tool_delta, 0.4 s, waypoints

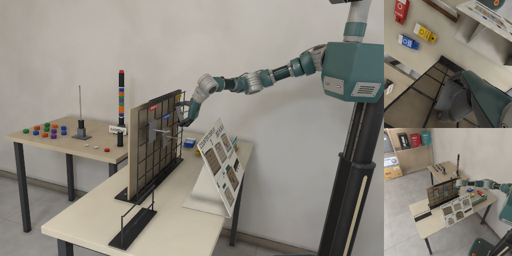R -37 347 1353, -83 34 44, 34 94 -8, 73, tips 15 4 125, 21 96 125, 4 88 125, -13 89 121, -27 89 109. Base. Camera 623, 2 29 96, 100 -7 0

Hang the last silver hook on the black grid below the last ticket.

R499505503514500502485t500514500i499492501m500500500r500498500l500501499 B500500500
